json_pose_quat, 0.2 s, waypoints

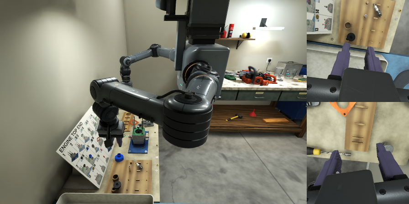R 471 -350 214, -1 17 -99, 95 30 4, 65. L 400 325 303, 0 -26 -97, -100 1 0, 30. Base. Camera 228 833 772, 1 -89 -46, -100 -2 0
{"right": {"position": [0.471, -0.350, 0.214], "rotation": [0.054, -0.589, -0.804, -0.066], "gripper": 0.065}, "left": {"position": [0.400, 0.325, 0.303], "rotation": [0.092, 0.699, -0.703, 0.091], "gripper": 0.030}, "base": [0.000, 0.000, 0.000]}

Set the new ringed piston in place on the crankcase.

{"right": {"position": [0.504, -0.360, 0.174], "rotation": [0.035, -0.531, -0.845, -0.051]}, "left": {"position": [0.399, 0.325, 0.303]}}
